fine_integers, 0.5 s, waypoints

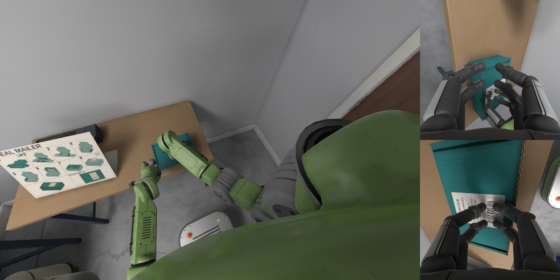R 547 -2 88, 32 1 -95, -95 0 -32, 10, tips 18 -13 147, 18 13 146, -18 13 147, -18 -13 147. L 483 130 129, 71 -1 -71, 71 0 71, 16, tips 18 16 146, 18 -16 146, -18 -16 146, -18 16 146. Base. Camera 94 -27 869, 48 -22 -85, -41 -91 0
54731,-169,8826,-20409,20449,-3298,1020,1841,-1329,14657,1842,1291,14633,-1842,1265,14660,-1842,-1268,14679,48276,13030,12928,17640,17520,7246,1611,1843,1632,14629,1842,-1579,14648,-1842,-1612,14616,-1842,1604,14630,0,0,0

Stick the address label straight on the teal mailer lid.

54243,-235,10203,-20473,20530,-3218,2010,1841,-1344,14662,1842,2295,14926,-1842,2121,14931,-1842,-1298,14690,48314,13072,12872,17476,17552,7366,1610,1843,1636,14627,1842,-1568,14652,-1842,-1582,14606,-1842,1642,14636,27,57,-3
